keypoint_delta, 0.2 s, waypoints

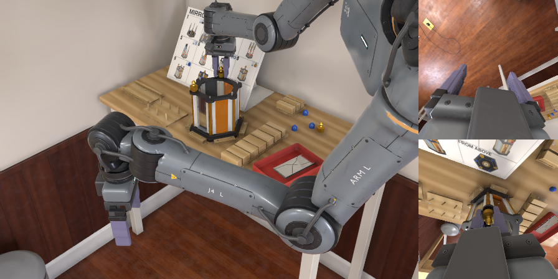R 22 740 1424, 0 100 1, 97 0 -25, 25. L -182 671 659, 0 100 0, 5 0 100, 94. Base. Camera 917, -2 58 81, 100 3 0

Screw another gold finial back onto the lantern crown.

R499501499529500502470500496 L500500500 B500500500
